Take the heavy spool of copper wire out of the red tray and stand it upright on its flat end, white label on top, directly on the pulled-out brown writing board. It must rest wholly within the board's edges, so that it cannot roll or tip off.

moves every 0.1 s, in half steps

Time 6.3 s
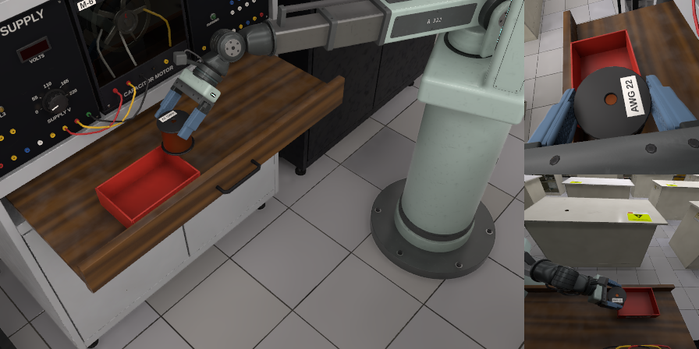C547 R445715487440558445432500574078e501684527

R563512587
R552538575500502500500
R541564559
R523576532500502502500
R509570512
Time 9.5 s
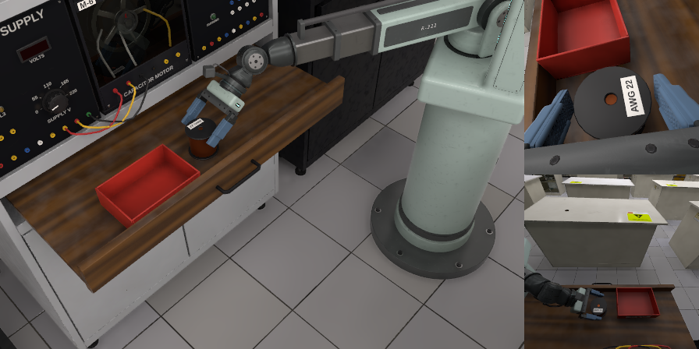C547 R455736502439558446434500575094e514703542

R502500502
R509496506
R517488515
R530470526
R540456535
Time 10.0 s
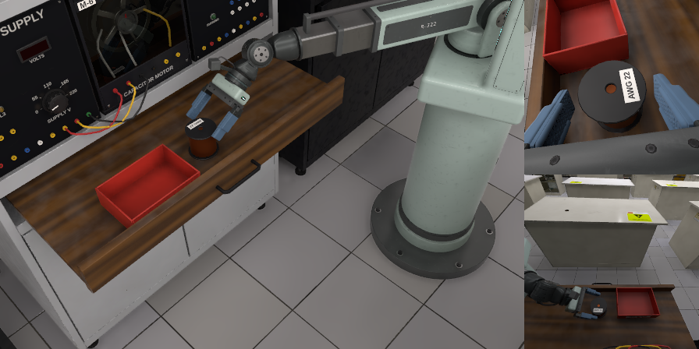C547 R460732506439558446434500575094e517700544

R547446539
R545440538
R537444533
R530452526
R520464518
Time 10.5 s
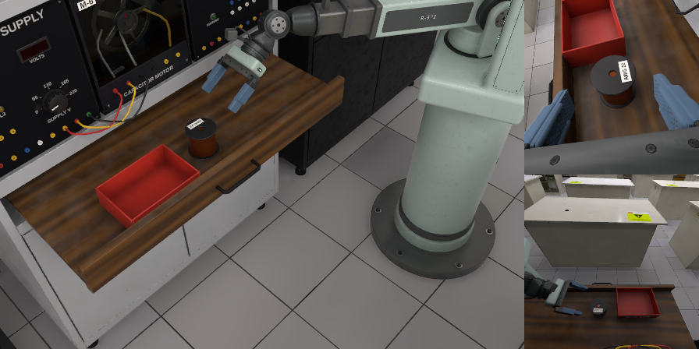C547 R470718515439558446434500575094e528688553

R512478510
R505490503
hold
R500500500
hold
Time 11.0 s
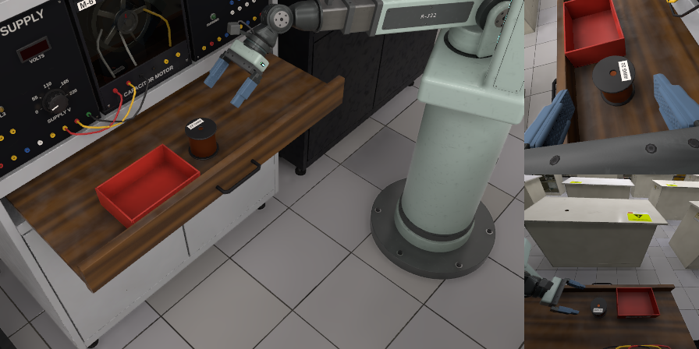C547 R471716516439558446434500575094e530686554

hold
hold
hold
hold
hold
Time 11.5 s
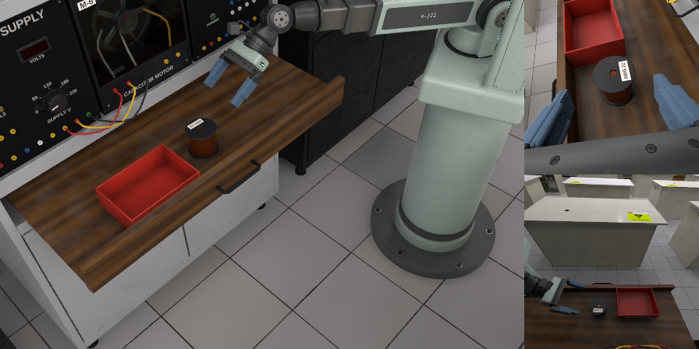C547 R471716516439558446434500575094e530686554

done
